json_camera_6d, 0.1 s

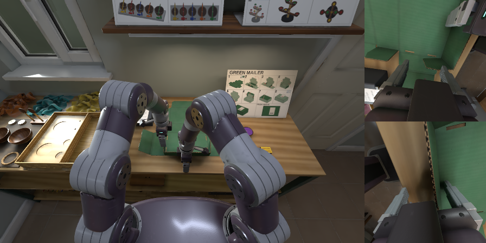R 20 207 785, 0 65 76, 1 -76 65, 94. L -97 85 793, -1 66 75, -1 75 -66, 82. Base. Head 0 50. Camera 748, 0 -64 -76
{"right": {"position": [0.020, 0.207, 0.785], "rotation": [-1.000, -0.013, 0.006, 0.013, -0.759, 0.651], "gripper": 0.094}, "left": {"position": [-0.097, 0.085, 0.793], "rotation": [1.000, 0.012, -0.002, -0.010, 0.755, -0.656], "gripper": 0.082}, "base": [0.000, 0.000, 0.000], "head": [0.001, 0.871]}

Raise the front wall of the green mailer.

{"right": {"position": [0.020, 0.197, 0.787], "rotation": [-1.000, -0.006, 0.001, 0.005, -0.739, 0.673], "gripper": 0.060}, "left": {"position": [-0.097, 0.085, 0.807], "rotation": [1.000, 0.010, 0.000, -0.008, 0.767, -0.642], "gripper": 0.082}, "base": [0.000, 0.000, 0.000], "head": [0.000, 0.871]}
